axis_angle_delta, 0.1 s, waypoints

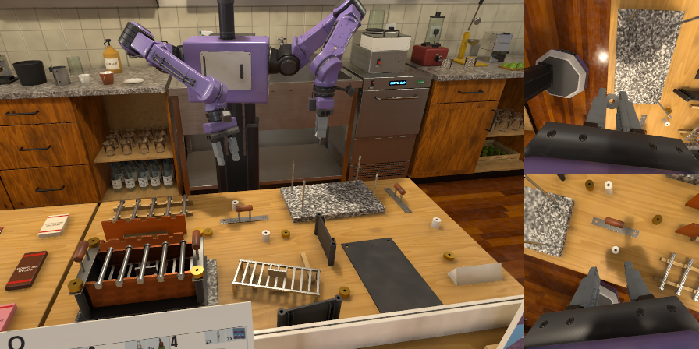R 561 55 158, 28 22 -93, 62 -78 0, 42. L 458 347 211, 0 1 -100, 100 7 0, 20. Base. Camera 1496 200 636, -87 -4 -49, -4 100 0

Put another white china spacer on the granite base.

right position: 4.0 1.9 -6.3; rotation: 0.07 -0.17 -0.98 27.0
left position: 0.0 0.1 0.0; rotation: 0.31 -0.87 -0.37 0.4; gripper: 0.0
base: 0.0 0.0 0.0
